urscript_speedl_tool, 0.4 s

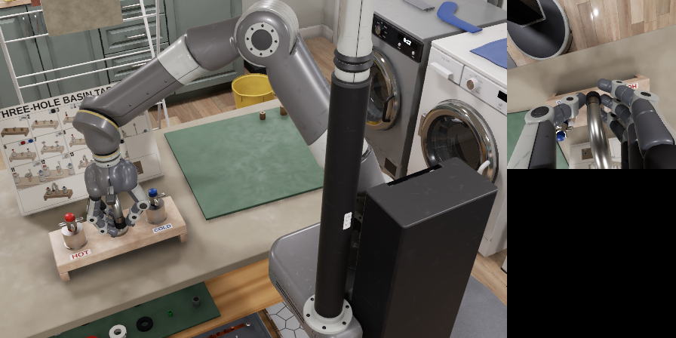R -325 883 958, 0 100 0, -99 0 -15, 23, tips 0 -21 174, 30 18 176, 0 25 178, -30 18 176. Base. Camera 1054, -1 61 79, 100 2 0

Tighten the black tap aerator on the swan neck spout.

speedl(in_tool([-0.004, 0.001, 0.000, 0.00, 0.00, -1.84]), a=5)
rq_move(243)
set_thumb([0.000, 0.003, 0.000])
set_index([0.000, -0.007, 0.000])
set_middle([0.000, -0.008, -0.003])
set_ring([0.000, -0.005, 0.000])
set_base([0.000, 0.000, 0.000])
